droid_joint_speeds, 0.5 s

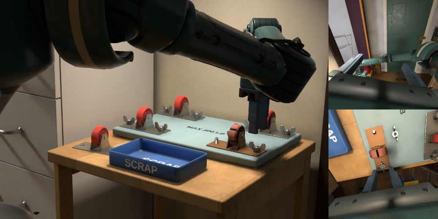R joints 56 46 -46 70 -118 97 -55, 542 -389 87, 1 1 -100, 93 -36 0, 33. L joints 64 9 -30 97 -71 70 -45, 400 -85 470, -26 -96 -7, -93 27 -26, 110. Torso joints 451. Base. Camera -588 -463 398, 94 24 -24, 25 -97 1

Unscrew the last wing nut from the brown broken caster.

[-0.05, 0.00, -0.01, -0.02, -0.01, -0.06, -0.01, 0.78, 0.00, 0.00, 0.00, 0.00, 0.00, 0.00, 0.00, 0.00, 0.000, 0.000, 0.000, 0.000]
